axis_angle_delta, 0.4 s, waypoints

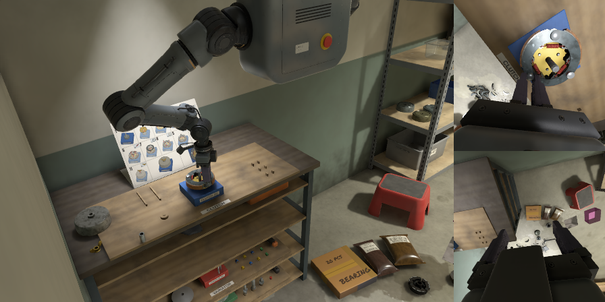R 453 -485 380, 0 0 -100, 0 -100 0, 94. L 200 241 118, 0 0 -100, 76 -65 0, 14. Base. Camera -834 756 899, 74 -44 -50, -54 -84 -7

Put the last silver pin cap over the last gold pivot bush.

right position: 0.0 0.0 0.0
left position: 0.0 0.0 -0.6; rotation: -0.28 -0.22 -0.93 0.1; gripper: 2.9
base: 0.0 0.0 0.0
